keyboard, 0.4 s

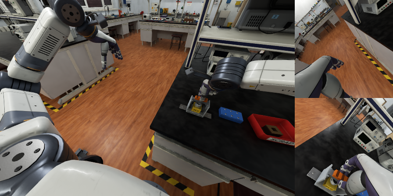R 270 342 349, 3 100 -1, 44 -1 90, 12, tips 15 33 124, 24 60 125, 7 60 125, -10 42 56, -22 42 51. L -168 206 465, 0 100 0, -44 0 -90, 96, tips 15 12 123, 21 -106 124, 4 -106 125, -13 -107 122, -28 -104 102. Base. Camera 448, 0 70 72, 100 0 0

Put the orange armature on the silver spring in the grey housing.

R> d1 f11 i1 j1 x12
